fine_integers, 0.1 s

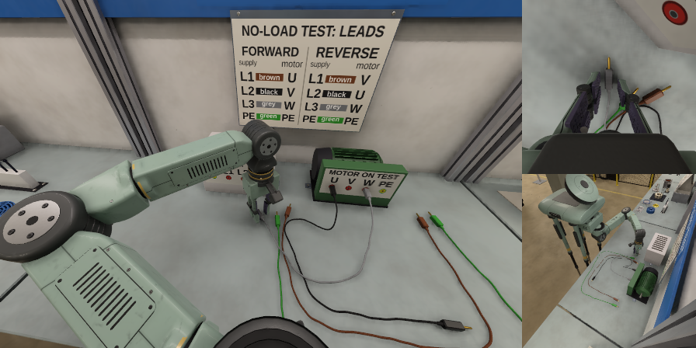R 601 55 30, 0 0 -100, 60 -80 0, 28. Base. Head 7 40. Camera 241 10 477, 76 9 -64, 12 -99 0
60058,5489,2962,-29776,-9980,4,2827,0,0,0,1209,6927

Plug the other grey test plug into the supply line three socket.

60058,5489,2162,-29781,-9973,-21,2829,-6,1,-1,1210,6924
